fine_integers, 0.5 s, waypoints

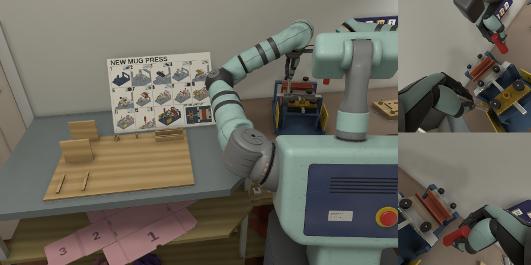R 673 -119 216, 0 0 -100, 100 -1 0, 17, tips 12 23 105, 17 54 105, 3 51 105. L 589 42 234, 0 1 -100, -100 1 0, 1, tips 13 -31 104, 18 -46 105, 3 -44 105. Base. Camera -498 298 688, 84 7 -54, 6 -100 -3
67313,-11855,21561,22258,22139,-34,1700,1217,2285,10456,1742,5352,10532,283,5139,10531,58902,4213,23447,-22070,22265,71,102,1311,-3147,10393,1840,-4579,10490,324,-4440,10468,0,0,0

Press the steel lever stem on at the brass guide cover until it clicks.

67401,-15900,21391,22314,22103,-21,154,1198,3212,10249,1712,4881,10410,328,4597,10327,59275,-1399,22125,-21711,21893,-101,0,1478,-4164,10026,1728,-3735,10129,346,-4199,10355,-1,-2,-3
